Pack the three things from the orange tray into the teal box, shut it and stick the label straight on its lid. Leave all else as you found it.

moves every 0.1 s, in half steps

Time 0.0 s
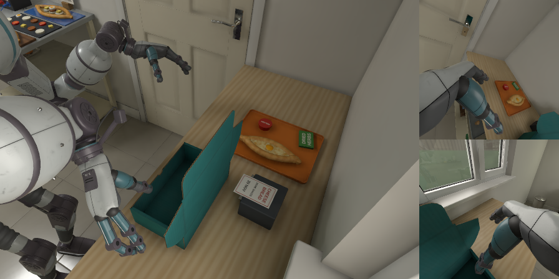C547 R464642324553585500499500400119t521486652i530630654m506630655e415542258 L470645466561547436436481425119t521513652i530370654m506370654e333693487

hold
Li499500500m500502500
Li497500500m500524498
Li494500500m500554482
Li493500499m502567454
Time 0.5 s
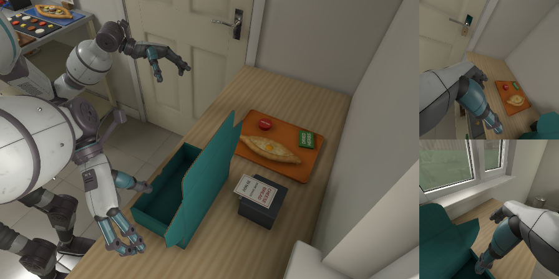C547 R464642324553585500499500400119t521486652i530630654m506630655e415542258 L470645466561547436436481425103t521514652i525371653m505411645e333693487

Lm503549448
Lm502521463
hold
Lm500502492
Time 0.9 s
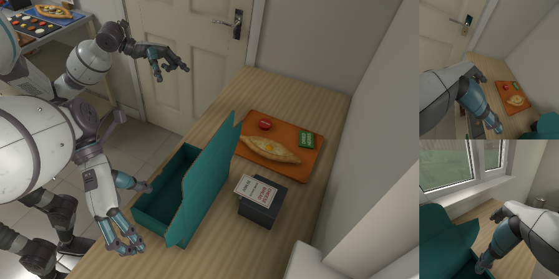C547 R464642324553585500499500400119t521486652i530630654m506630655e415542258 L470645466561547436436481425084t521514652i522375654m508445599e333693487

Lm500501494
Ri499500500m500498500
Ri497500500m500476498
Ri494500500m501446482
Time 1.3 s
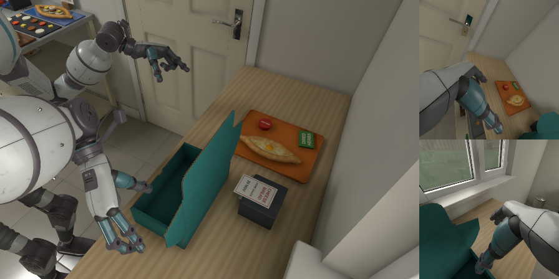C547 R464642324553585500499500400116t521486652i528629654m506615654e415542258 L470645466561547436436481425083t521514652i522375654m508446593e333693487

Ri493500499m502433454
Rm502451448
Rm502478462
hold
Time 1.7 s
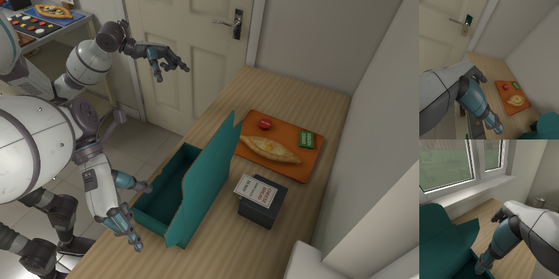C547 R464642324553585500499500400084t521486652i522626654m508555600e415542258 L470645466561547436436481425083t521514652i522375654m508446593e333693487

Rm501498492
Rm500500495
R500494500e499508493 L500494500
R499478502e498520478 L500480500e507490490
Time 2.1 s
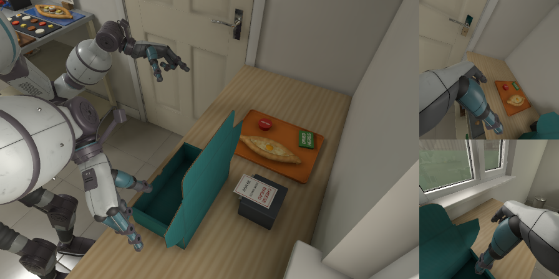C547 R464641324553585500499500400083t521486652i522625654m508554594e415543258 L470644466561547436436481425083t521514652i522375654m508446593e333693487

R502460501501500498500m500500499e495520472 L500460500499500497500e510478481
R502448501e490508472 L501444498e513468480
R500438500499498497500e484498475 L501436498501500498500e519460485
R499440502e484490483 L500440500e517458486
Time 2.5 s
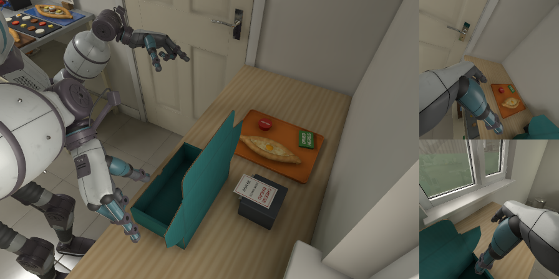C547 R464628323554584500500500400083t521486652i522625654m508554593e413544252 L470632466562545436436482425083t521514652i522375654m508446593e337687484

R500448500e482482491 L499450502500500500500e507460483
R499454502501500498500e482476495 L500454500e503460481
R499454502e480474496 L500454500500500500500e504460480
R500456500e479474498 L500456500e503460477
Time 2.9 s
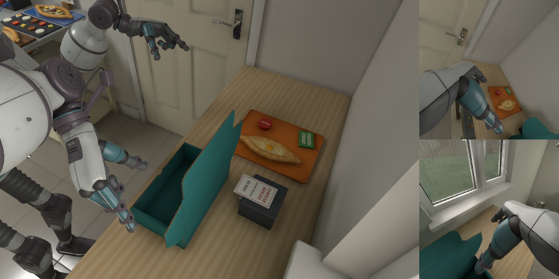C547 R464618324555584500499500400083t521486652i522625654m508554593e409539251 L470622466562545436436482426083t521514652i522375654m508446593e339678480

R500462500e475476500 L500462500e502462476
R500468500e473482499 L498468499e501464473
R500480500501500503500e472492501 L497478501501500503500e497468471
R499498502e478510499 L500496500500500504500e495478472
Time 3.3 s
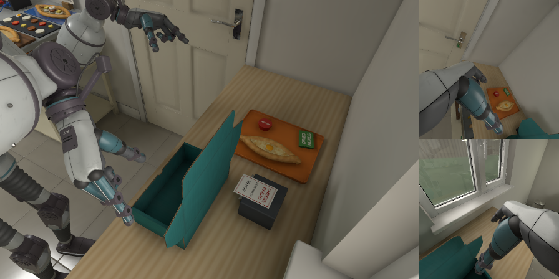C547 R464612323554584499499500400083t521486652i522625654m508554593e404535251 L470615466562545436436482426083t521514652i522375654m508446593e339671475

R499512502501500503500e490522497 L500510500500500504500e495492479
Re500522496
hold
L502488501501500498500
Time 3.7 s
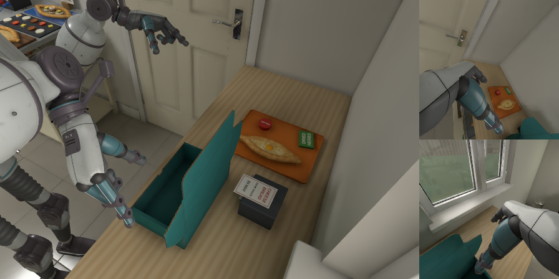C547 R464614324553585500499500400083t521486652i522625654m508554593e403539251 L470617466561546436436481426083t521514652i522375654m508446593e338670472

hold
L498498499
B500503498
B500507496
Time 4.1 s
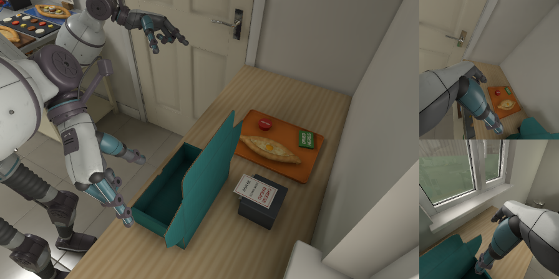C547 R463614323553585500499500400083t521486652i522625654m508554593e403539251 L470617466561547436436481426083t521514652i522375654m508446593e338670473

R502498501 B501511494
B501515492
B501519489
B501523487
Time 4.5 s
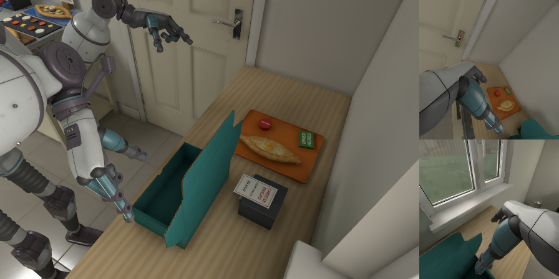C547 R463614326553585498496500400083t521486652i522625654m508554593e401539255 L474617469559547434434481427083t521514652i522375654m508446593e342670478

B502526486
B502528484
B502531482
B502534481
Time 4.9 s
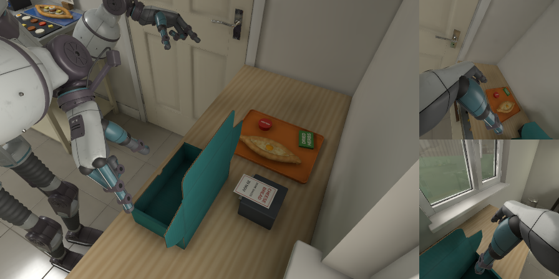C547 R463614331553585496492500400083t521486652i522625654m508554593e397539262 L480617473556547431431481431083t521514652i522375654m508446593e349670488

B502536480
B503537479
B503539478
B503540478
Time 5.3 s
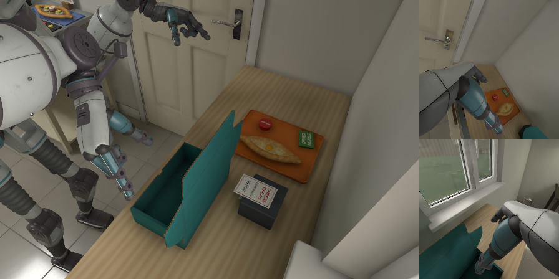C547 R463614338553585493486500401083t521486652i522625654m508554593e394538273 L489617478552547428426481435083t521514652i522375654m508446593e358670501

B503541477
B503541477
B502540477
B502540478
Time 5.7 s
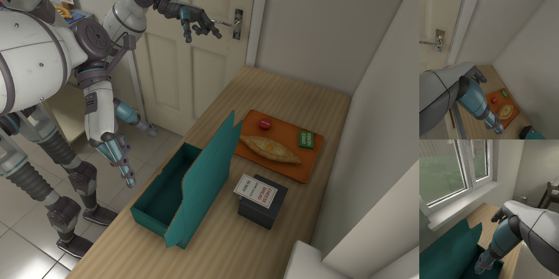C547 R464614345552585489479500402083t521486652i522625654m508554593e390538284 L499617483547547425422481440083t521514652i522375654m508446593e370670514

B503539478
B503538479
B503536480
B502533481
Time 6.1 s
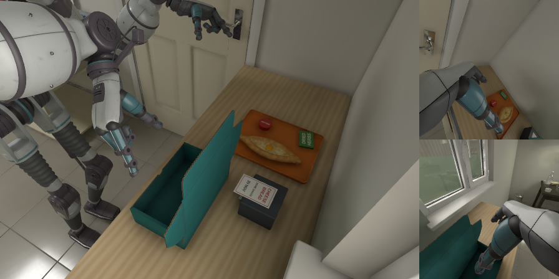C547 R465614351551585486473500404083t521486652i522625654m508554593e388538295 L508617488542547422419481445083t521514652i522375654m508446593e382670526

B502531482
B502528484
B501526486
B501522488
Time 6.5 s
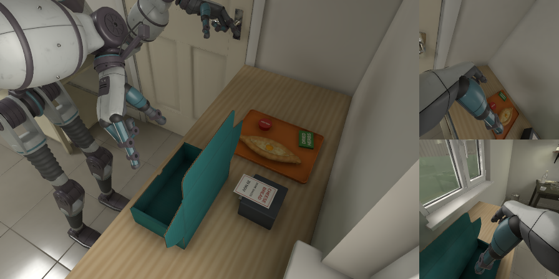C547 R466614356550585484469500405083t521486652i522625654m508554593e386538304 L515617490539547420416481448083t521514652i522375654m508446593e391670535

B501519489
B501515491
B501511494
B500507496
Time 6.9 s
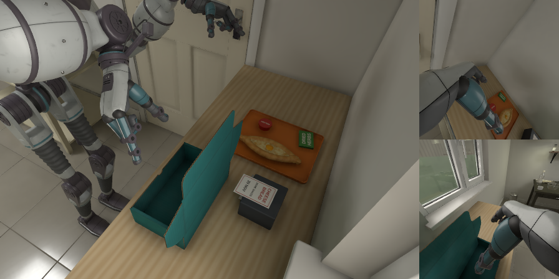C547 R467614358550585482467500406083t521486652i522625654m508554593e385538309 L519617491537547419415481450083t521514652i522375654m508446593e396670539

hold
hold
hold
hold
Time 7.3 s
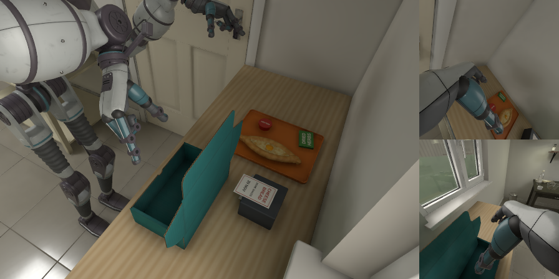C547 R466614358550585482466500406083t521486652i522625654m508554593e385538309 L519617491537547419415481451083t521514652i522375654m508446593e397670540

hold
hold
hold
R499502502502500501500
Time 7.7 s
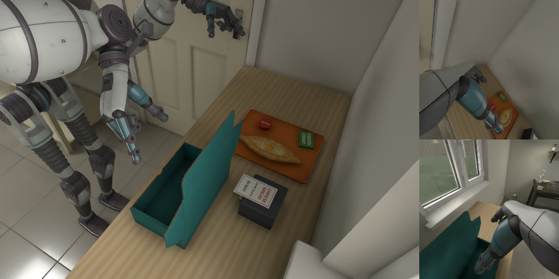C547 R467614358550585482467500406083t521486652i522625654m508554593e385538309 L519617491537547419415481451083t521514652i522375654m508446593e397670540

R501504503504502500500
R502508505508502502500
R502512510511502501500
R502514513514502503500
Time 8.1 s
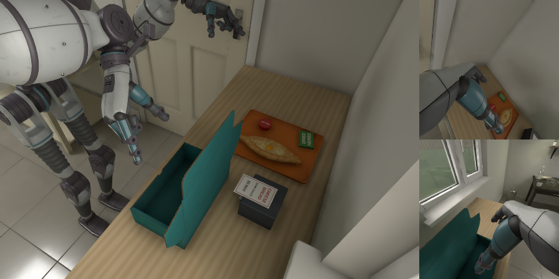C547 R467616360549586487465506406083t521486652i522625654m508554593e385540309 L519617491537547419415481451083t521514652i522375654m508446593e397670540

R500518516519504503500
R501518519522506505500
R502520522525506504500e491532491
R505520525529506504500e488538489
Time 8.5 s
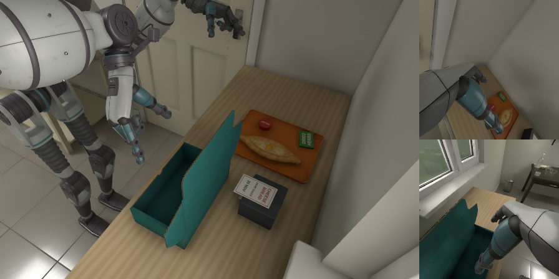C547 R467620364546589499461519410083t521486652i522625654m508554593e384544308 L519617491537547419415481451083t521514652i522375654m508446593e397670540

R503522529534508505500e486538488
R504520531537510504500e486536488
R506516535540510506500e483540489
R507512538543510505500e482544488
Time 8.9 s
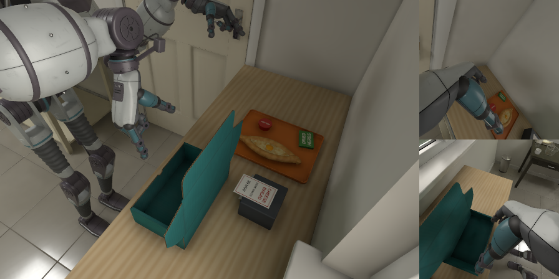C547 R468624372543588520454540421083t521486652i522625654m508554593e381553305 L519617491537547419415481451083t521514652i522375654m508446593e397670540

R509506539546512504500e477544488
R510504540550514504500e475550487
R516492538553516503500e473550488
R516486534554518502500e468552487
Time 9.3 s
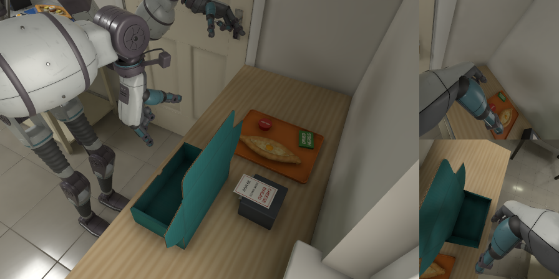C547 R471623381545578544445563445083t521486652i522625654m508554593e377562303 L519617491537547419415481451083t521514652i522375654m508446593e397670540

R519482528556520501500e465554486
R521476520556520501500e462554486
R523474512557520499500e458556489
R527470510559522495500
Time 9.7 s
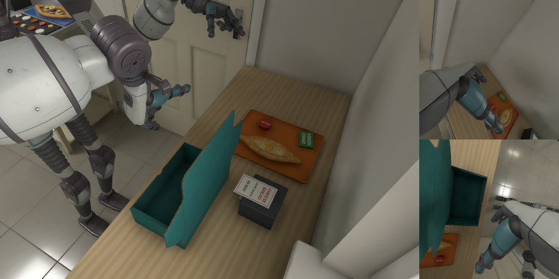C547 R475617386553556563440578481083t521486652i522625654m508554593e370573301 L519617491537546419415481451083t521514652i522375654m508446593e397670540

R529468509565526494500
R531466514569530494500e448554490
R533460518567532493500e452544492
R533454522563532493500e460534494
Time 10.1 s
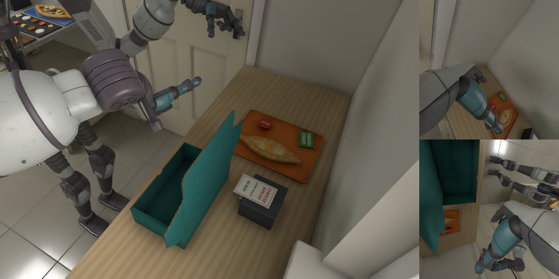C547 R483608389569523569444577530083t521486652i522625654m508554593e361583299 L519617491537547419415481451083t521514652i522375654m508446593e397670540

R532450521560534494500e464526494
R532450517556536496500e468522496
R533448506556538498500e472520497
R535450494556540501500e472518497
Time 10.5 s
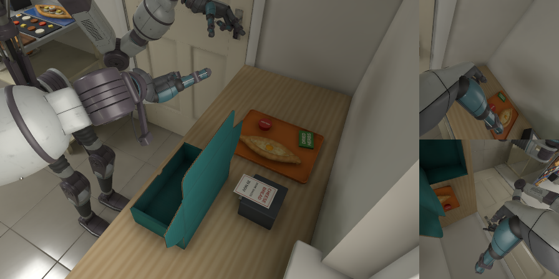C547 R490596391585497552459558570083t521486652i522625654m508554593e355587298 L519617491537546419415481451083t521514652i522375654m508446593e397670540

R535462480556542505500e474518497
R535464469555544507500e473516499
R534474454553546511500e473516499
R531488442551548514500e473520499
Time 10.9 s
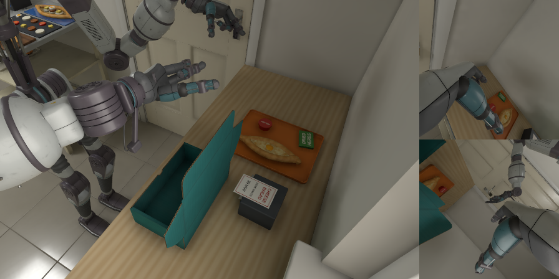C547 R498589383597489520483523596083t521486652i522625654m508554593e350589298 L519617491537547419415481451083t521514652i522375654m508446593e397670540

R527502433551548516500e475520500
R524508422551550518500
R521520407551554523500
R515528392554556527500e472520501
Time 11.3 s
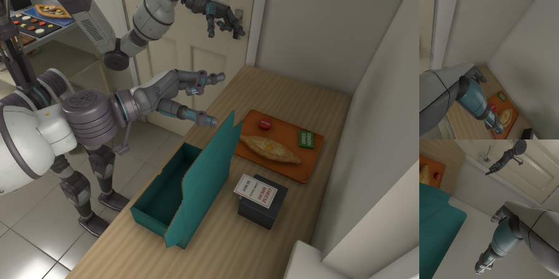C547 R503591364598503482518486597083t521486652i522625654m508554593e345591298 L519617491537547419415481451083t521514652i522375654m508446593e397670540

R507534377557556529500
R498538369561556530500e470524502
R491534368562554529500e470522502
R483532375560550528500e471520503
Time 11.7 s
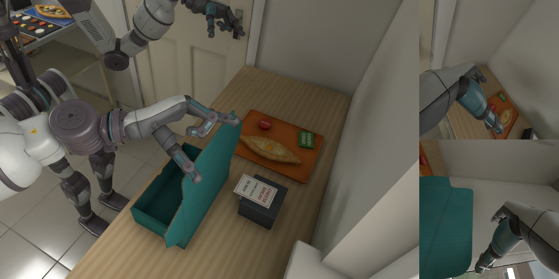C547 R502600336582537457556456570083t521486652i522625654m508554593e339595298 L519617491537547419415481451083t521514652i522375654m508446593e397670540

R477528383559546525500e471518503
R471530394558542522500e473518504
R466528402557538521500e474518502
R460524413557536521500e474514502
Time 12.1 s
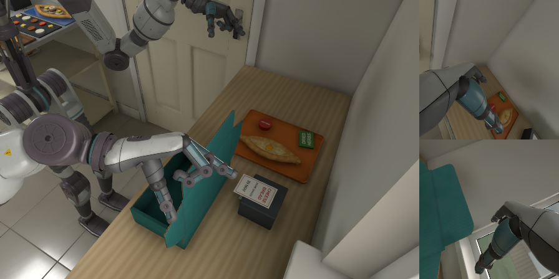C547 R495606314562567459579446530083t521486652i522625654m508554593e333598298 L519617491537547419415481451083t521514652i522375654m508446593e397670540

R457526424555534520500e476512503
R454522437553530519500e476510503
R453524448550526520500e478510504
R453522457547524518500e478510502
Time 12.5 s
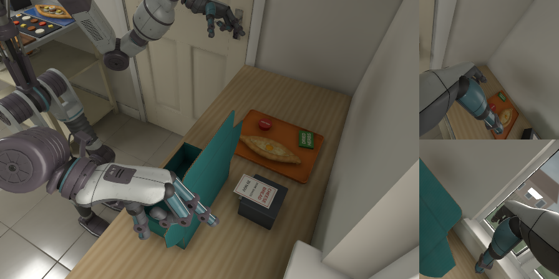C547 R485613302544587478588453494083t521486652i522625654m508554593e328600299 L519617491537547419415481451083t521514652i522375654m508446593e397670540

R454514464545522517500e480508503
R454514471543520516500e480508503
R455506478540518515500e481504501
R456508485538514514500e481504501
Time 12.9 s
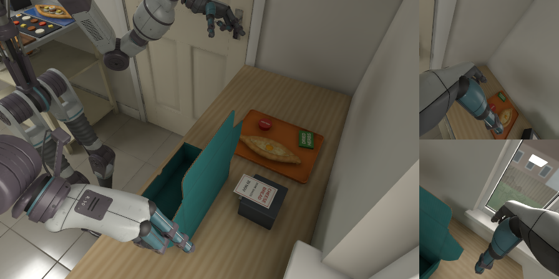C547 R475615297533594501590468469083t521486652i522625654m508554593e324602299 L519617491536547419415481451083t521514652i522375654m508446593e397670540

R458504489536512513500e484504500
R464498492534510514500e486502501
R466498495530508512500e487502502
R470496497527508510500e487502502
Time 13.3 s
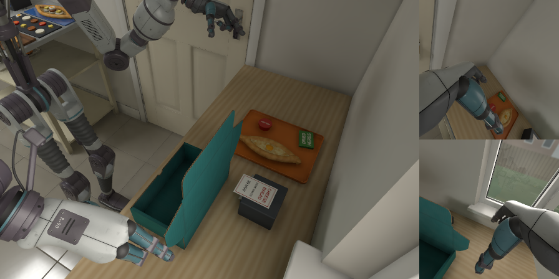C547 R467615297527594521589484458083t521486652i522625654m508554593e320602299 L519617491537546419415481451083t521514652i522375654m508446593e397670540

R470496497525506509500e488502501
R473496499523504508500e490502502
R478494499519504508500e493502501
R481492501515504506500e493500501
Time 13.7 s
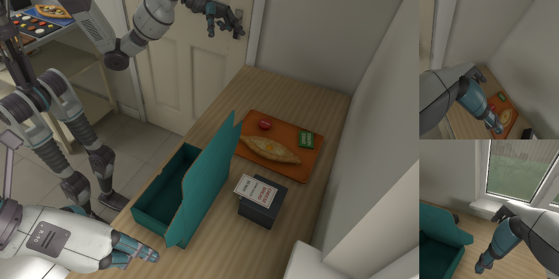C547 R461614297523591534588495453083t521486652i522625654m508554593e318603300 L519617491537546419415481451083t521514652i522375654m508446593e397670540

R483498502512502504500e493502501
R488494501510500503500
R493496501
R497498501504500502500
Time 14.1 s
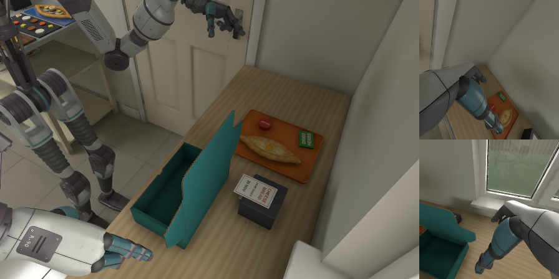C547 R459613298522589539588500452083t521486652i522625654m508554593e317603300 L519617491537547419415481451083t521514652i522375654m508446593e397670540

hold
hold
hold
L507510490504498502500t500498501i499503501
L519520476509496505500t500495501i499506500
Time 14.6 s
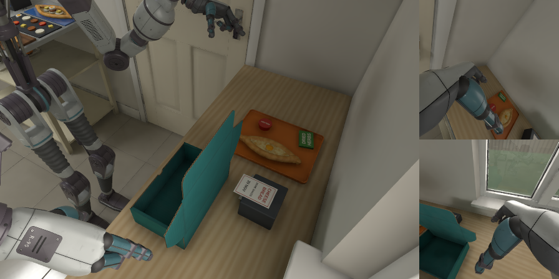C547 R459613298522589540588500452083t521486652i522625654m508554593e317603300 L519618491537547420415481450083t521514652i522375654m508446593e397670539

L536538458517492507500t500491501i500509500
R501502498 L549552442525488509500t500489501i500509499
L557564431527486512500t500488501
L561564428529486513500i500505499
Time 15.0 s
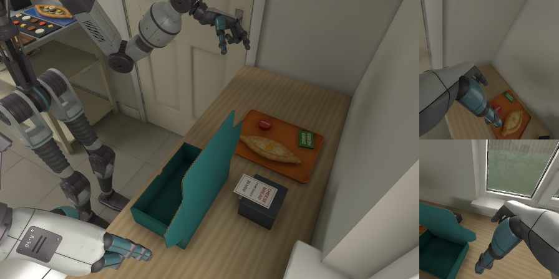C547 R459613298522589540588500452083t521486652i522625654m508554593e317603300 L529628480539561431420484442064t522501655i521388655m508446593e406669533

L562566427530486512500t500496498i500505500
L560566426530486512500t500494499i500506500
L560568426530486512500t500492499i500506500e565484442
L562568427530486512500t500495500i500505500e566480440
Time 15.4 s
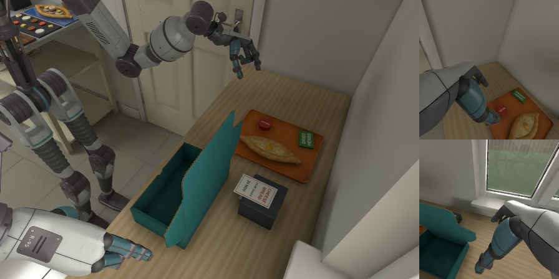C547 R459613298522589540588500452083t521486652i522625654m508554593e317603300 L541643466539577449428491432053t522493653i521394654m508446593e419667521

L560572430528486511500t500495500e558480438
L556576435524488511500i500504500m500500499e547482437
L544584448519492508500t500493500i501507500m500500497e527490453
L532584465512494504500t500498500i500499500m501500500e507498470
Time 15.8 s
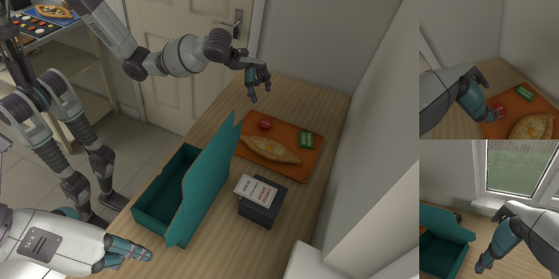C547 R459613297521589540588500452083t521486652i522625654m508554593e317603300 L553659453536587467434499425045t522488653i522400654m508446592e429663510

L518570483i500497500m500500501e494504486
L509548491e491504495
L504528497
hold
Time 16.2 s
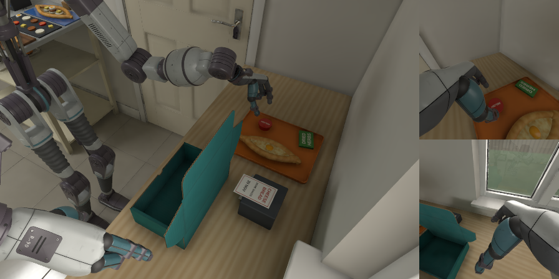C547 R459613298522589540588500452083t521486652i522625654m508554593e317603300 L555670451536588469435500424045t522487653i522397654m508446593e428664508

hold
hold
L501512498t500501500
L505524496
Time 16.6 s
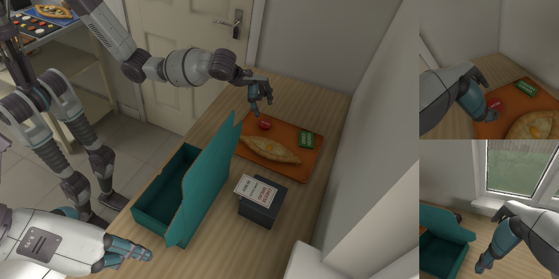C547 R459613298522589540588500452083t521486652i522625654m508554593e317603300 L556671450536588469435500424045t522487653i522397654m508446593e428664507

L510544494
L514556491
L515560490
L512554491
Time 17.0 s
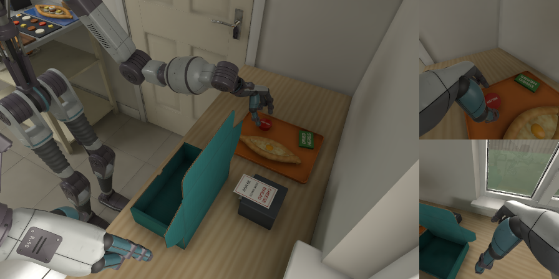C547 R459613298522589540588500452083t521486652i522625654m508554593e317603300 L558683449536588469435500424046t522487653i522397654m508446593e427665506

L509546491
L506540494e499500502
L505530496
L503518499
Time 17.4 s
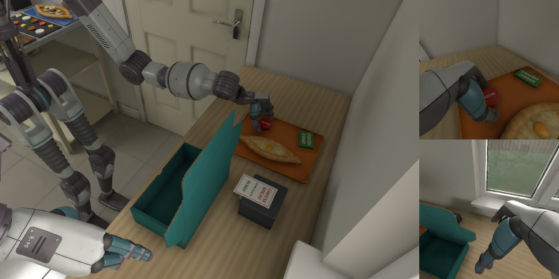C547 R459613298522589540588500452083t521486652i522625654m508554593e317603300 L560690447536588469435500424046t522487653i522397654m508446593e426665505

L501510498
Lt499500500
hold
Lt499498500i500502500
Lt499494500i500506500
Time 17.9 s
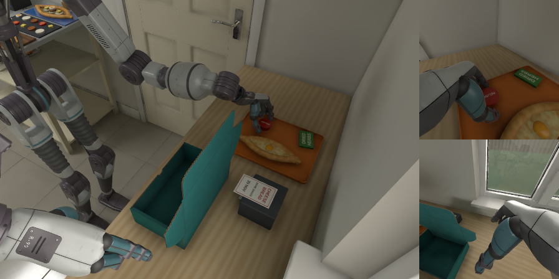C547 R459613298522589540588500452083t521486652i522625654m508554593e317603300 L560690448536588469435500424046t522488653i522397654m508446593e426665505

Lt499491500i500509500
Lt499487500i500511500
Lt498488500i500512500
Lt498490500i500510500
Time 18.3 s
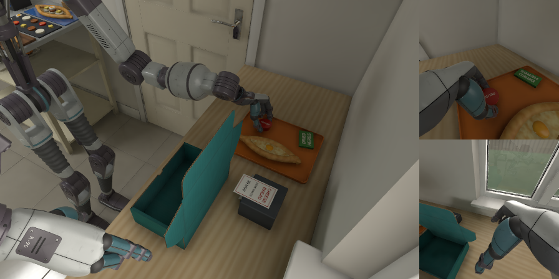C547 R459613298522589540588500452083t521486652i522625654m508554593e317603300 L560690447536588469435500424031t523478653i522407655m508446593e426665505

Lt498501500i499500500
Lt499498499i500503499m500500499
Lt499494499i501507499m500500496
Lt499492499i501508499
Lm500500496
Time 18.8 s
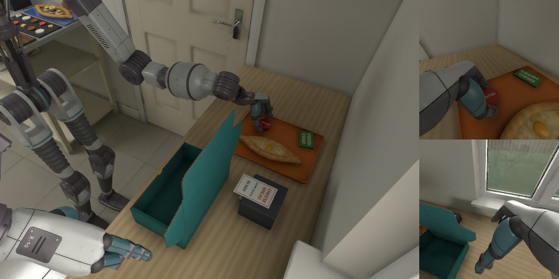C547 R459613298522589540588500452083t521486652i522625654m508554593e317603300 L560690447536588469435500424031t523478653i522408655m508446589e426665505

Lt499490499i501509499m501500496
Lm501500496
hold
Li501509499m500500496
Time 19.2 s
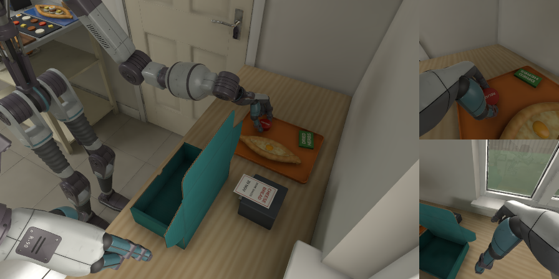C547 R459613298522589540588500452083t521486652i522625654m508554593e317603300 L560690447536588469435500424031t523478653i522409655m509446585e426665505

hold
L500498500m500500496
L498486499
L496468498t499490499m500499497
